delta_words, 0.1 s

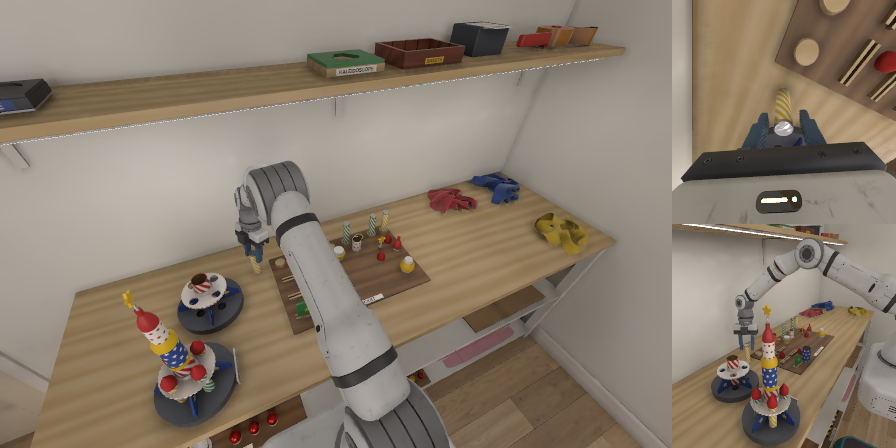R -280 716 651, -10 99 -13, 81 0 -59, 44. Camera 1586, 0 66 75, 100 0 0

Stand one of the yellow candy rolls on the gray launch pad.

R left 1 up 4 near 1 tipaway 3 tipright 3
